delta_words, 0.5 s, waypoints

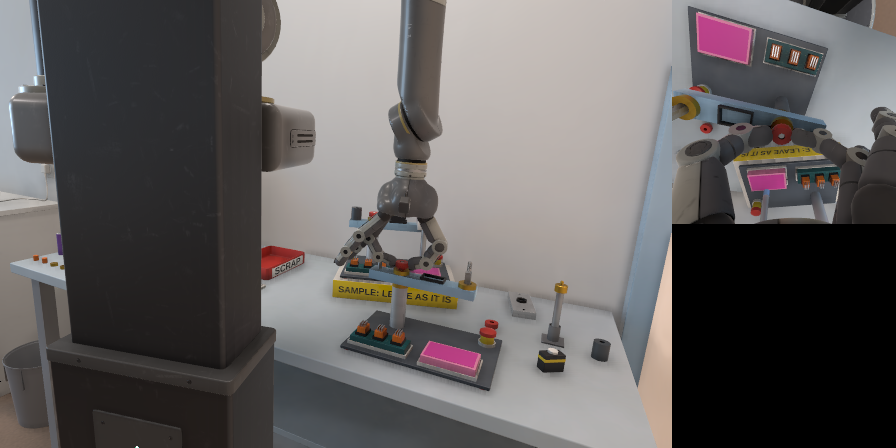R 137 251 783, -3 100 0, -96 -3 28, 21, tips 0 -26 157, 30 115 164, 0 18 158, -30 111 168. Base. Camera 385, 1 21 98, 100 -4 0

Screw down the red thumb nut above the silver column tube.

R right 1 up 1 away 3 cw 53 close 15t500507498i500486509m500493498r500497502 B500500500
